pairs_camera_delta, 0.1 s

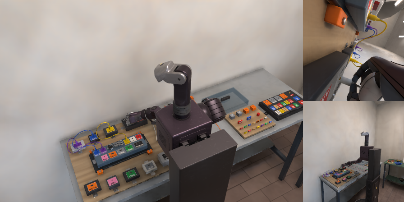R -152 109 1775, -65 -7 76, -71 44 -56, 0, tips 13 32 90, 16 46 90, 6 38 53, -9 36 47, -18 35 42. Base. Camera 1311, -6 -75 -65

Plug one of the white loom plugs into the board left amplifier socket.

position x=+3 y=+13 z=+9 rotation rx=-0.2 ry=+0.7 rz=-0.7 thumb thumb_x=+3 thumb_y=+11 thumb_z=-6 index index_x=+2 index_y=-12 index_z=-6 ring ring_x=+0 ring_y=+0 ring_z=+0 little little_x=+0 little_y=+0 little_z=+0 | base forward=+0 left=+0 turn_left=+0.0
